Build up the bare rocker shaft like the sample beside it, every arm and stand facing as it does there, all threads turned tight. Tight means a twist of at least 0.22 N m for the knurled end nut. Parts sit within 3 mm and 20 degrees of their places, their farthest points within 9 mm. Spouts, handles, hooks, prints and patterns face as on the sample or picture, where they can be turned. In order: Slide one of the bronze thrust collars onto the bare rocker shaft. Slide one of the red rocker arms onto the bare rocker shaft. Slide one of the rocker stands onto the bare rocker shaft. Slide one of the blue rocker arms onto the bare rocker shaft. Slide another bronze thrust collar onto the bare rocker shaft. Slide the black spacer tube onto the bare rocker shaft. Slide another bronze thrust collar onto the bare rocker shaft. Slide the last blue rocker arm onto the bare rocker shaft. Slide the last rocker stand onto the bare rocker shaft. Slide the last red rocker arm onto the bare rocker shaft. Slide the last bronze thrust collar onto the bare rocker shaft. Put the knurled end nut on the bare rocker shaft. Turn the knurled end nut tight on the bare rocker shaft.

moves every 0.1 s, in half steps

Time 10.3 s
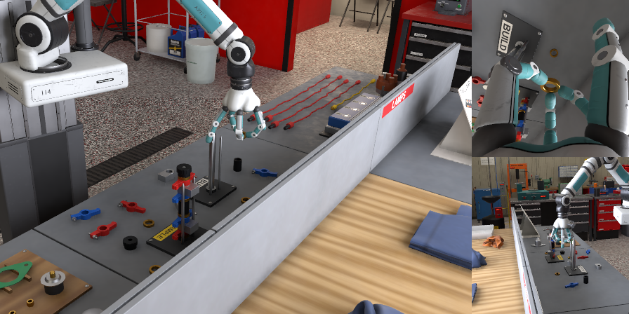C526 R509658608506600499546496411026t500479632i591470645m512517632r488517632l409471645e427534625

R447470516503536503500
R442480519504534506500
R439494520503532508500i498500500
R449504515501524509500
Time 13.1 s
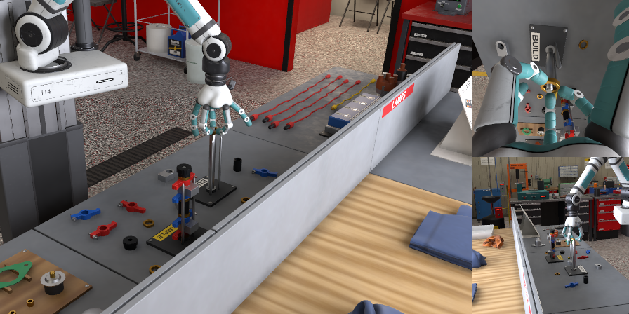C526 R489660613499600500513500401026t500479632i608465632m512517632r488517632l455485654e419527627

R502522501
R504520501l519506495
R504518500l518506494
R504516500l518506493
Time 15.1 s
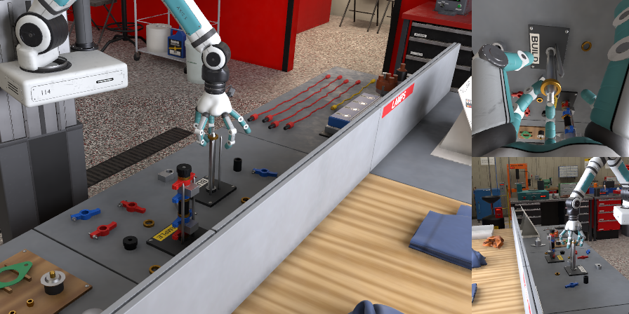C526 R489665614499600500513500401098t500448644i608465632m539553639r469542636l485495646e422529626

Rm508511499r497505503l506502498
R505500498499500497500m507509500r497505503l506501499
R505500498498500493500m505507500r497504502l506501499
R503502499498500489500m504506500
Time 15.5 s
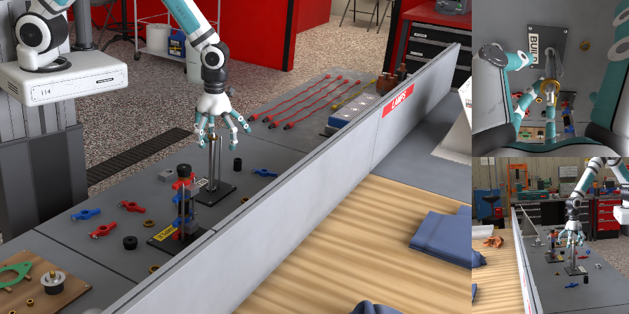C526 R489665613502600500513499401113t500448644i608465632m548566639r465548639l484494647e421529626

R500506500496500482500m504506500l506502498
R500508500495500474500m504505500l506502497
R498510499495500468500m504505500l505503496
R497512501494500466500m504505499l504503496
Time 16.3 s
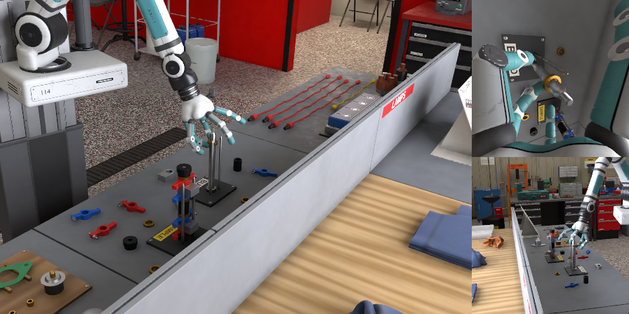C526 R488668613545589491510486401124t500448644i608465632m558579638r465549639l485496644e414523628

R497520503493506467500m503505498l500498503
R498520506494514470500l502497502
R500516506494522476500m501502499l503498501
R502512505496530483500l504499500
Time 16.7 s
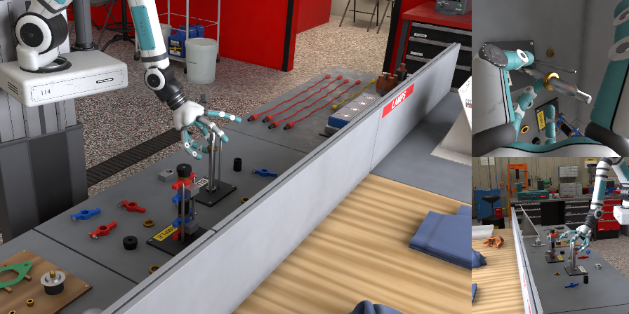C526 R487671614562576482496480402128t500448644i608465632m560583636r465549639l484493648e419527629

R505512504494534487500l504501499
R505514504495534490500l504503497
R507520505496528494500l503505496
R507526503496522494500l500505497
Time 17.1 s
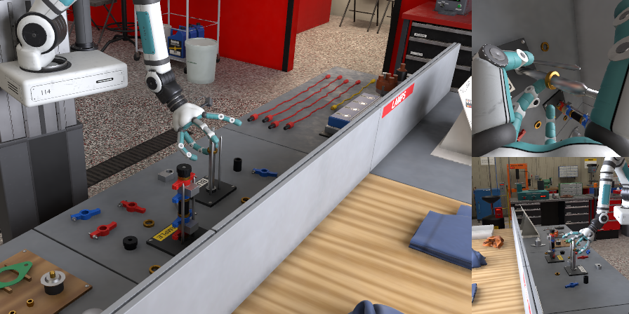C526 R487674615561571465471478407128t500448644i608465632m561584636r465549639l487495646e425531637

R508540501497514497500l498504498
R507554498l496502501
R507560498l494498503
R504562500l496495504
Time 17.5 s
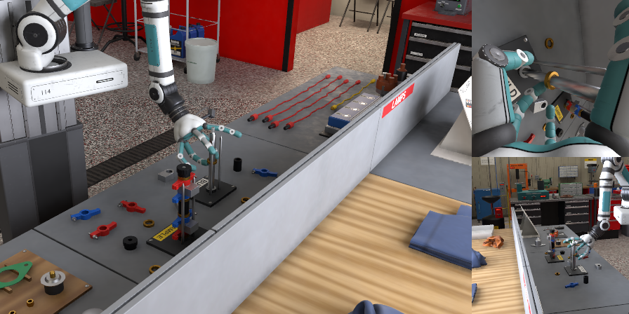C526 R487684614560570460465477409128t500448644i608465632m561584636r465549639l483498645e434541639

R504560501l500493503
R504558501l503495502
R502550501l505499499
R502540501l507504497
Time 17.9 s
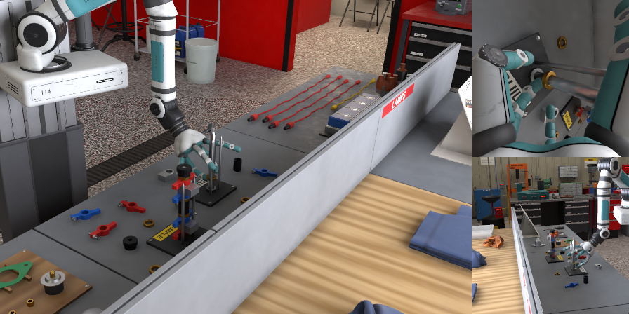C526 R487696615560570460465477409128t500448644i608465632m561584636r465549639l483491649e441552639

R503530499l508507495
R503522499l507509494
R502516501l504509495
R499510502l499507497
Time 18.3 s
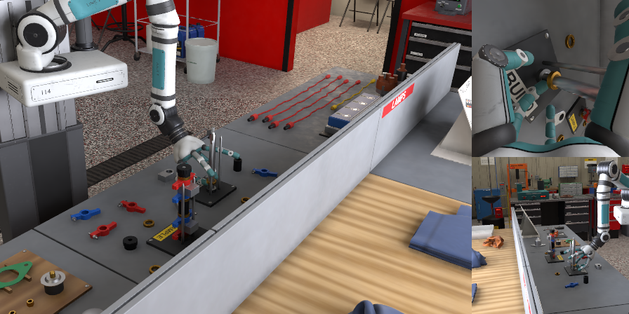C526 R486701615560570460466477409128t500448644i608465632m561584636r465549639l489499643e444556640

R496506505l495503501
R493504506l493496504
Rl496494504
Rt500498501m502503499r500500502l499494503
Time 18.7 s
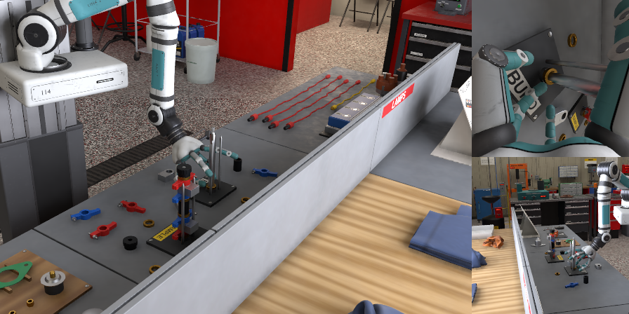C526 R485701616560569460465478409128t500448644i608465632m561584636r465549639l484498646e444557641

Rt500496502m504505498r501498504
Rt500495502m504505498r503496504
R499502502t500496501m504505497r502497504
R491498507m503504497r501499503
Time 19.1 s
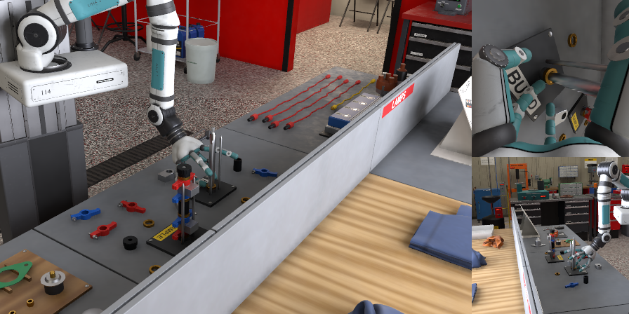C526 R485701616560569460465478409135t500443646i608465632m566590633r466547644l484495647e444557641

R480494514t500498501r499501503
R470488517498496506500
R463484514494490511500
R458478499490484522500
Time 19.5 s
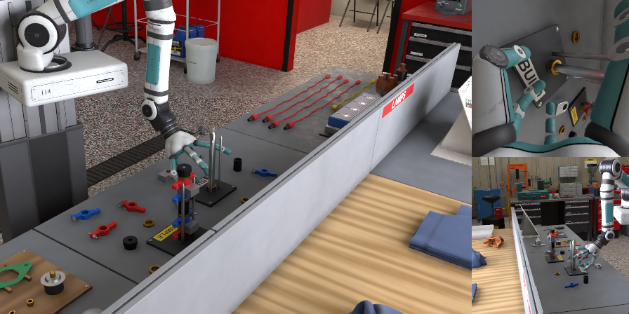C526 R478698619559571461470474408139t500441647i608465632m567592631r465548646l484495647e442553644

R451472484485478535500
R450470475483472540500
R451472471483468540500
R454474470487466540500
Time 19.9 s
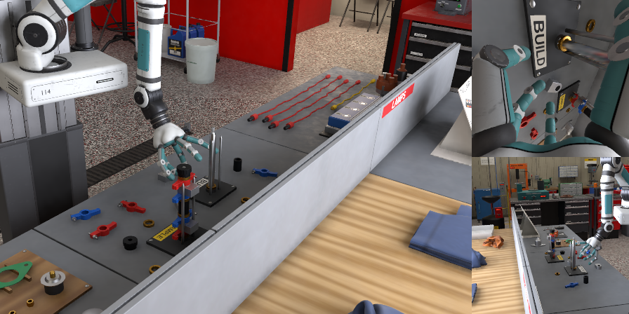C526 R466692614546581462498458409139t500441647i608465632m567592631r465548647l484495647e434541638

R453476472491464540500
R453476472494462538500
R454478470497462537500
R454480470499460536500
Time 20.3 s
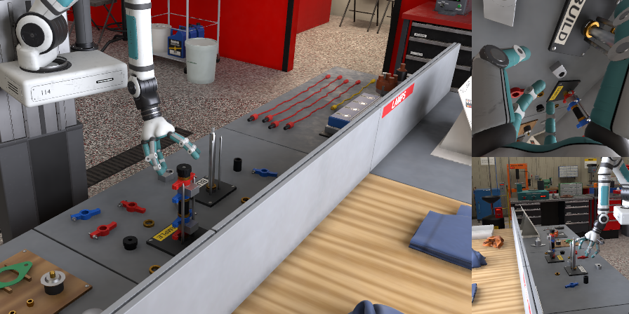C526 R455687608531590469536459416139t500441647i608465632m567592631r465548647l484495647e423530629

R454482470503460533500
R459486474507464526500
R462490475509468521500
R464492476508472518500
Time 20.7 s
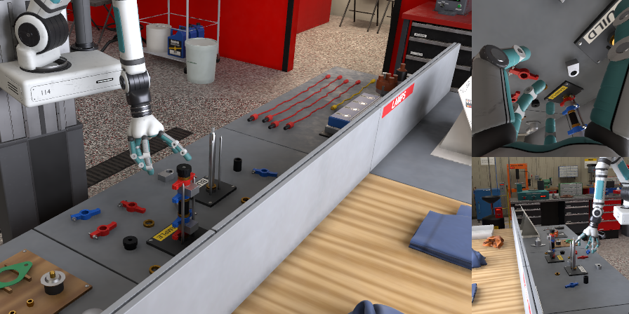C526 R444683603519596481565473429139t500441647i608465632m567592631r465548647l484495647e413524621

R474494479508478514500
R484498485508484507500
R488502487507488505500
R488502487505490504500
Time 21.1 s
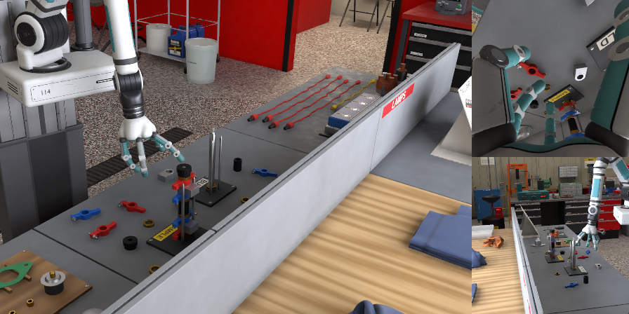C526 R439683599515598489576481437139t500441647i608465632m567592631r465548647l484495647e409523616

R487502489505490504500
R485500488505490504500
R488500487507490505500
R490500488507490503500
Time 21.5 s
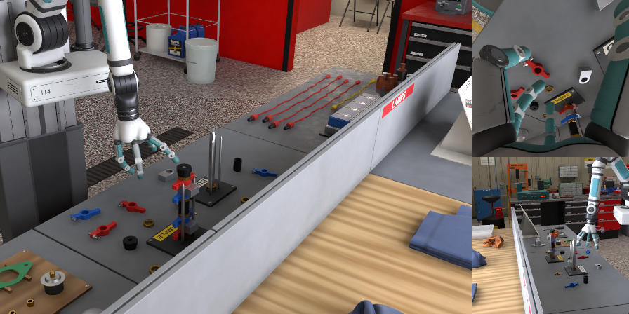C526 R435683597513599494581486443139t500441647i608465632m567592631r465548647l484495647e407522613

R490504488507490503500
R490514481510486502500
R495524474513482500500
R499528470513480499500
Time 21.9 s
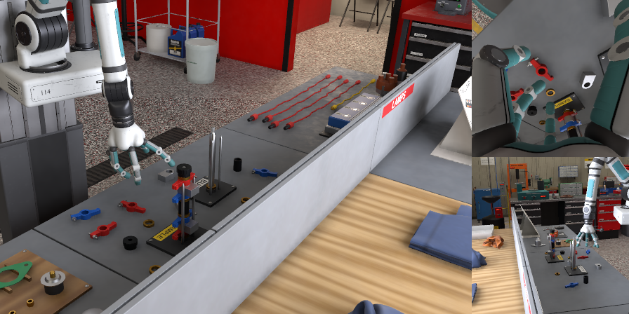C526 R432685593512599503587491451139t500441647i608465632m567592631r465548647l484495647e407525606

R499530470514478497500
R506540472517474496500
R517550478517468494500
R518548486514472492500
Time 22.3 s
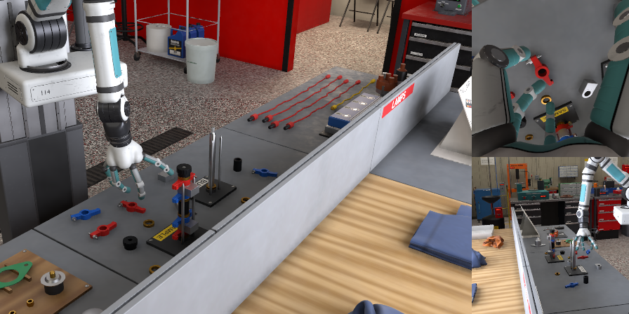C526 R433694588513598518595493468139t500441647i608465632m567592631r465548647l484495647e410534593

R511536493508480495500
R505520498505490498500
hold
hold
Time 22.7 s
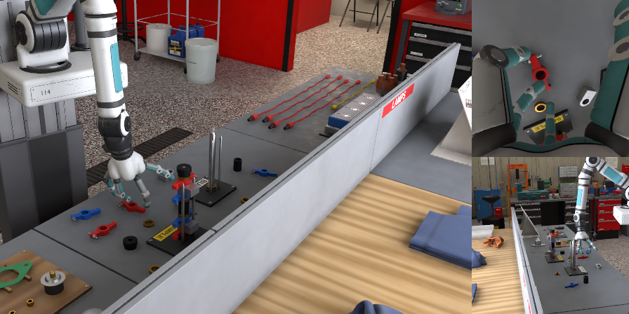C526 R435699587514596524597492477139t500441647i608465632m567592631r465548647l484495647e412540588

hold
hold
Rl513504495
Rl516505490
Rl516505490
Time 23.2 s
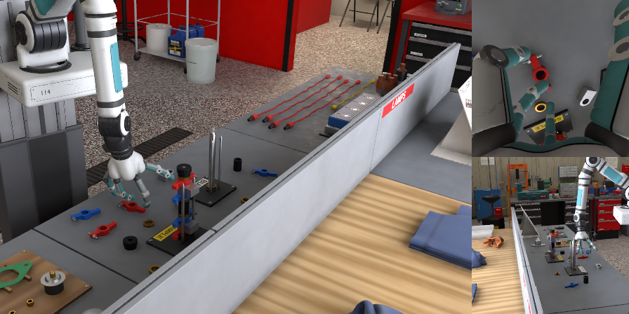C526 R435699587514596524597492477139t500441647i608465632m567592631r465548647l493498643e412539588

Rl515505488
Rl514504487
Rl513504487
Rl512504486
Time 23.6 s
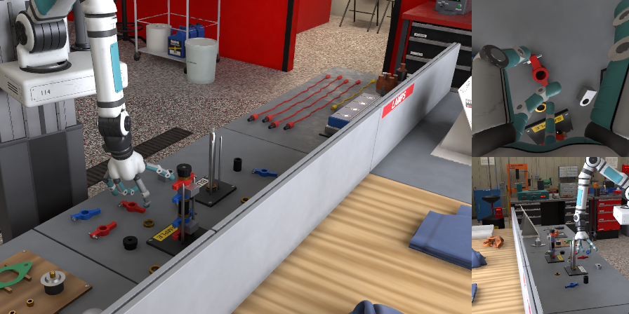C526 R435699587514596524597492477139t500441647i608465632m567592631r465548647l510503628e412539588

Rl510503487
Rl507502489
Rl504501492
Rl502501493
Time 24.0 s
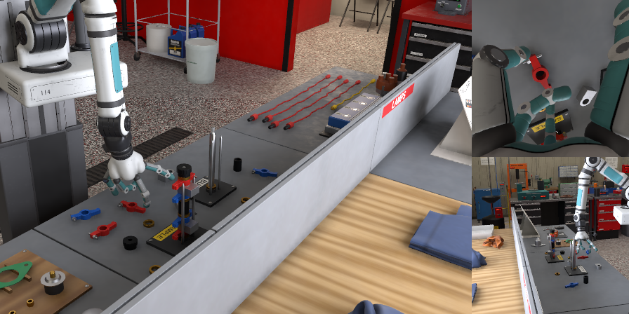C526 R435699587514596524597492477139t500441647i608465632m567592631r465548647l520506614e412539588

Rl501500494
R504504501l500500494
R505512504l500500494
R504520506l500500494
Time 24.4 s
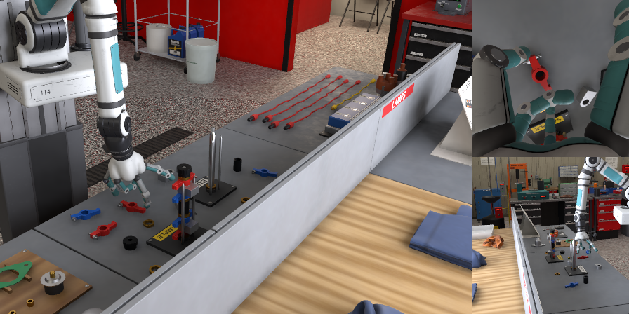C526 R435700587514596524597492477139t500441647i608465632m567592631r465548647l521507606e413540588

R505526504l500500494
R506526502l500500494
R504522501l499500494
R502518501l499500494
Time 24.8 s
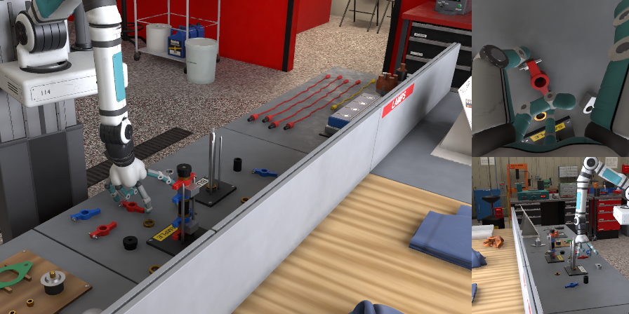C526 R435705588514596524597492477139t500441647i608465632m567592631r465548647l521507599e415545586

Rl499500494
hold
hold
hold
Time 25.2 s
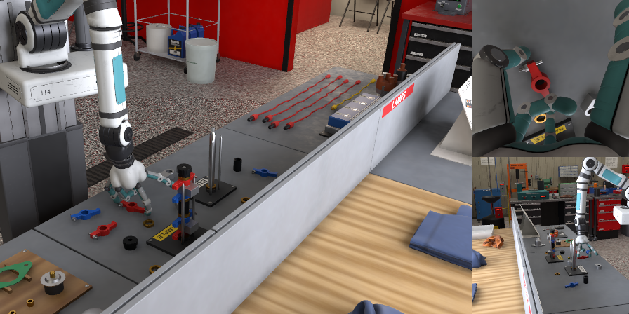C526 R435706588514596524597492477139t500441647i608465632m567592631r465548647l520507593e416546585

Rt500510499r509488500
hold
Rt500508500r508489500
Rt500504500r506492499
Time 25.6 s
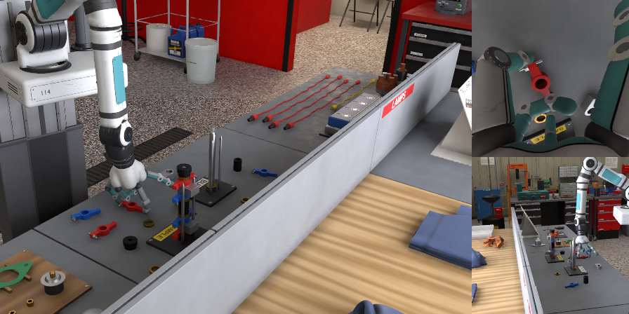C526 R435706588514596524597492477127t500448647i608465632m567592631r472539647l520507593e416546585

Rt500508500r507488499
Rt500511499r508486498
Rt500514498r507485497
Rt500517496r507482495
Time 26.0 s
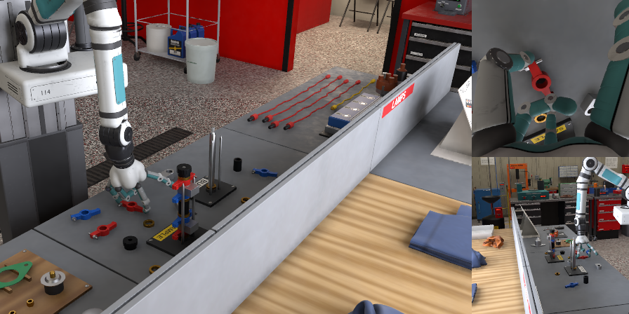C526 R435706588514596524597492477126t500449647i608465632m567592631r474539648l520507593e416545585

Rt500518495r505481495
Rt500519494r504480495
hold
hold
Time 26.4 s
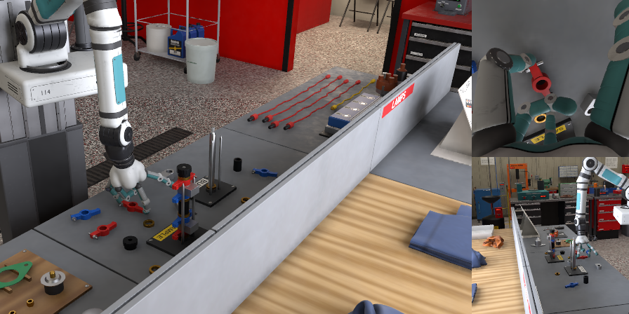C526 R435706588514596524597492477126t500452646i608465632m567592631r471540648l520507593e416546585

R503488499
R504472500
R511452504500508500500
R521438508499518502500
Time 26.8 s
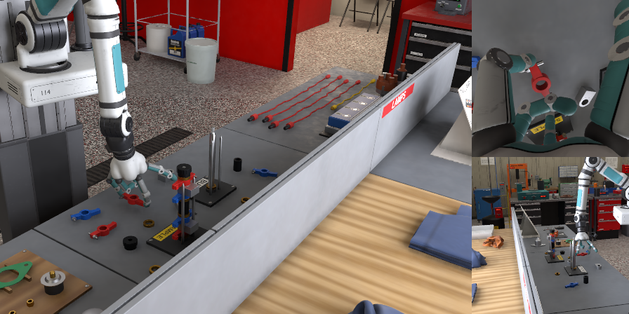C526 R437698588515596523596492473126t500452646i608465632m567592631r470540648l520507593e413540589

R537428516499526504500
R553424524498530506500
R559424531498532506500
R561428531498536506500
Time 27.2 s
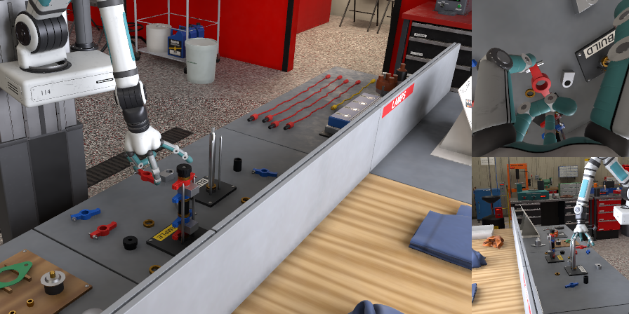C526 R447681594516597517587494452126t500452646i608465632m567592631r470540648l520507593e409527603

R558432533499540504500
R556436532499542504500
R554438533499542502500
R554436533499544502500
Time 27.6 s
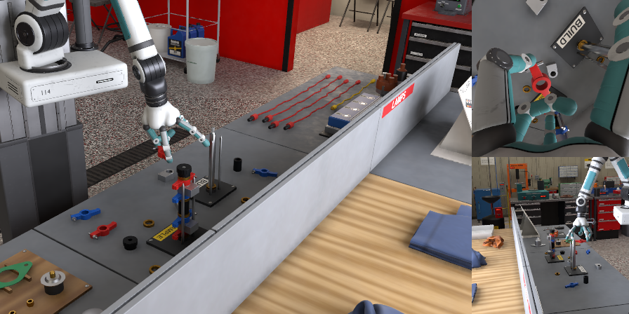C526 R459666601518598510568495427126t500452646i608465632m567592631r470540648l520507593e403519617

R556436532500544500500
R561438531499544497500
R565442531498546495500
R575446533498546493500
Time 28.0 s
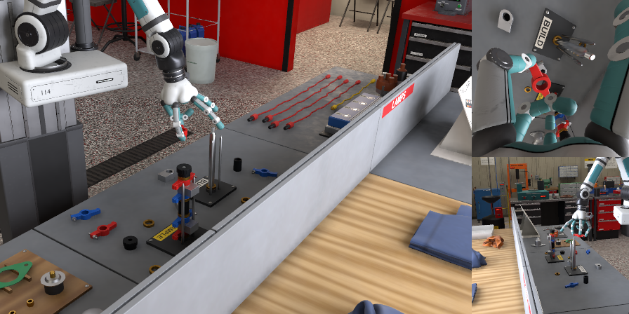C526 R472653608523597501540492409126t500452646i608465632m567592631r470540648l520507593e397515626

R583456529501542492500
R583474523503536493500
R577492516502530494500
R559502509501520496500
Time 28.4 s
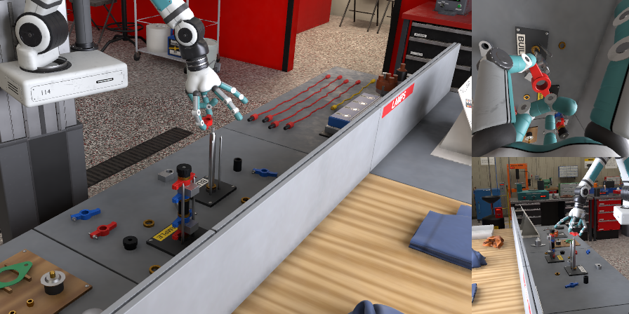C526 R489648612527596496516491402126t500452646i608465632m567592631r470540648l520507593e401516629

R537506505501512498500
R516506502
hold
R503502499
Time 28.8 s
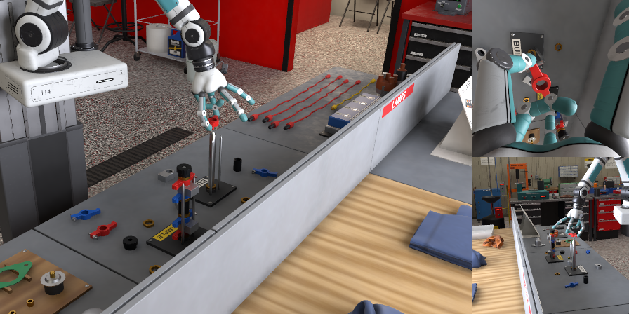C526 R492648612527596495512491401126t500452646i608465632m567592631r470540648l520507593e404518629

hold
R504504500
R504512500
R503522499
R503526499500502500500
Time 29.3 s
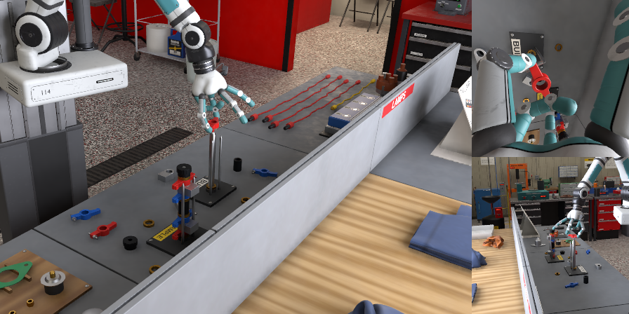C526 R492650612527596495512492401126t500452646i608465632m567592631r470540648l520507593e406518629

R503528499
R502528501
R502526501499500497500
R502522501499500491500
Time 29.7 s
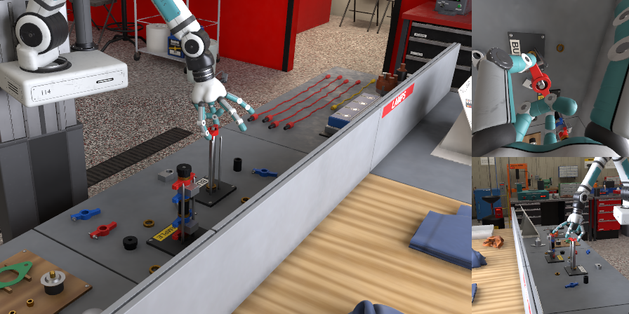C526 R492656612528596495511491401126t500452646i608465632m567592631r470540648l520507593e409520628

R502516501497500486500
R500508500495500479500
R497504501495500473500
R496502500495500468500
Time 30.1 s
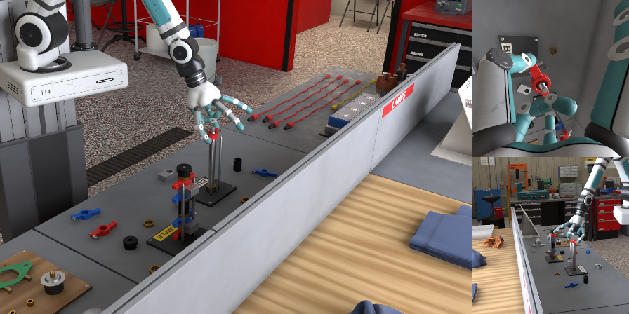C526 R491658612542590492509487401126t500452646i608465632m567592631r469540648l520507593e407519629

R497502503494500466500
R499504504494506470500
R499506502495514474500
R502506501495522485500
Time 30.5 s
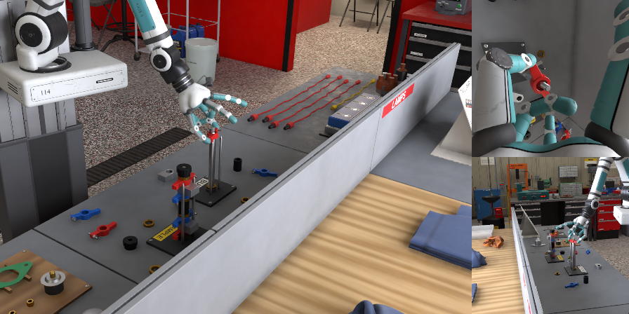C526 R491657612561578485501481402126t500453646i608465632m567592631r469540648l520507593e407519630

R504506501498530495500
R504506500499534497500
R502504501499536497500
R501510503495530492500
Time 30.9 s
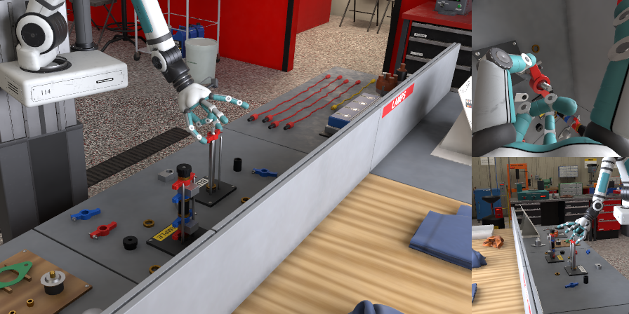C526 R490658612558576470476480405126t500452646i608465632m567592631r469540648l520507593e409520634

R499518502490520486500
R499528502488510481500
R497538503485502477500
R499552504488500481500
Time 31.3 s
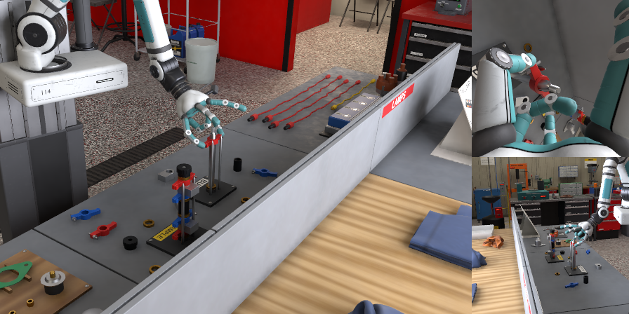C526 R490662612564564457464476410126t500452646i608465632m567592631r469540648l520507593e419526638

R501562503494500487500
R502568501
R502568501
R502568501
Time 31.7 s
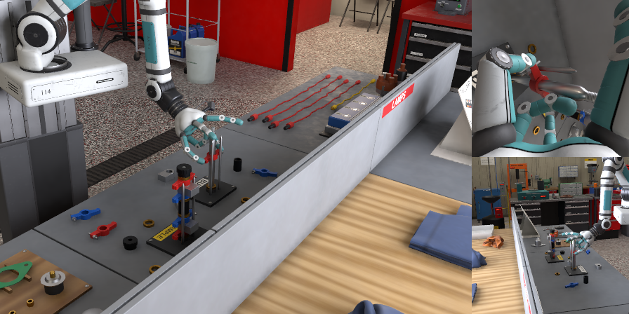C526 R490676612568559456463475411126t500452646i608465632m567592631r469540648l520507593e432539640

R502570501
R502570501
R503566499
R502554501
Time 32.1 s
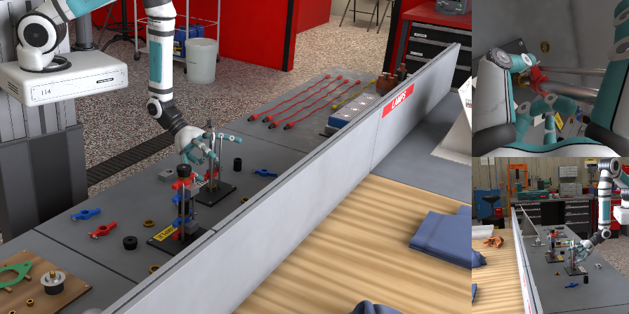C526 R490690612568559456463475411126t500452646i608465632m567592631r469540648l520507593e442553640

R502542501
R502530501
R503520499
R503510499
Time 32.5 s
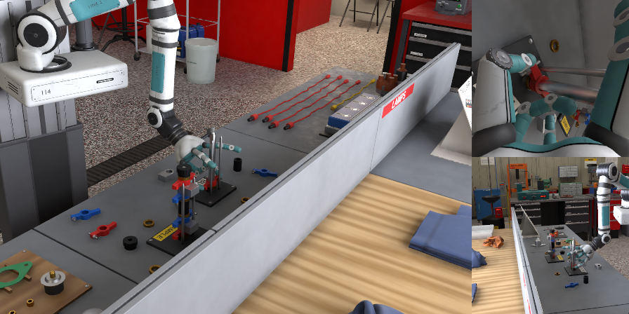C526 R490697613568559456463475410126t500453646i608465632m567592631r469540648l520507593e445559640

hold
R502504501
hold
Rt500489500r499498500
Rt500480499r492510500
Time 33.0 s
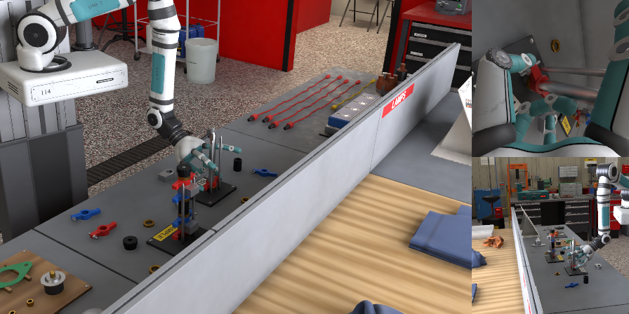C526 R489697613568559456463475410127t500451645i608465632m567592631r469541648l520507593e445559640

Rt500472497r489514499
Rt500489500r490514499
Rt500504501r499503499
Rt500511502r504497499
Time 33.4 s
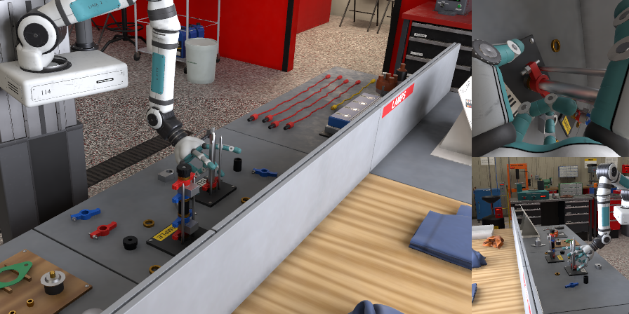C526 R489697613568559456463475410150t500432645i608465632m567592631r460553647l520507593e445559640

Rt500508501r505495499
Rt500504501
Rr502498500
hold
hold
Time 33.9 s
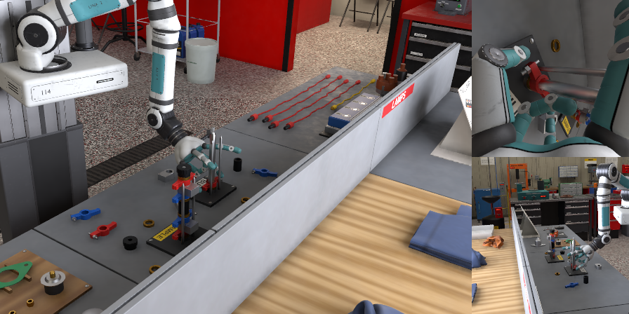C526 R489697613568559456463475410140t500440647i608465632m567592631r465548647l520507593e445559640

hold
R491498507
R479494516
R468492522497502501500
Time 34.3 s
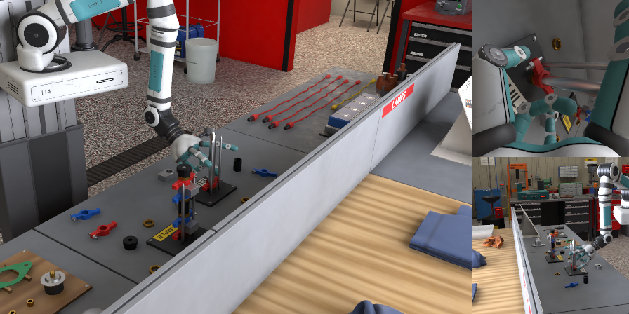C526 R486696615568559456463475411140t500440647i608465632m567592631r465548647l520507593e445558642

R462490526495506502500
R459484536491520501500
R458482542487534501500
R460484543489544500500
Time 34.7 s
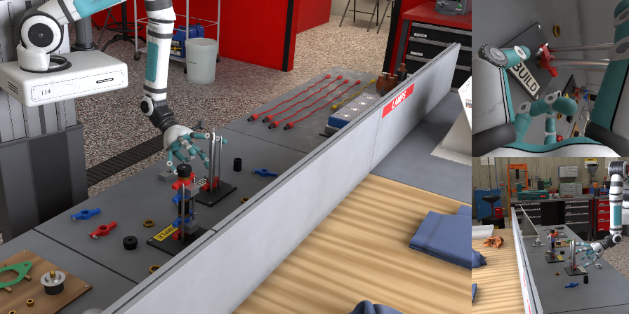C526 R476692622558556440448469421140t500440647i608465632m567592631r465548647l520507593e441556657

R464486538493550495500
R470490534500554494500
R473494531505554493500
R479498528508554495500
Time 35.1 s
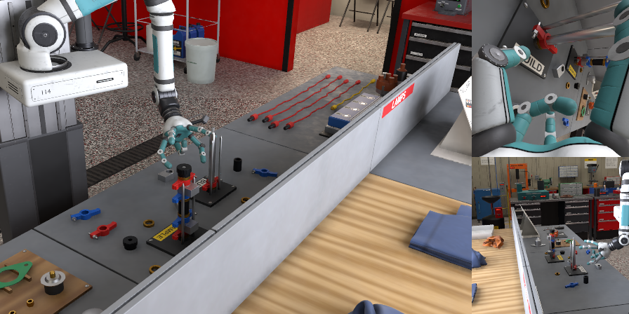C526 R468690629533554422420473447140t500440647i608465632m567592631r465548647l520507593e436556671

R479500526511554493500
R481502523515554495500
R484506520517552496500
R485510518517552496500
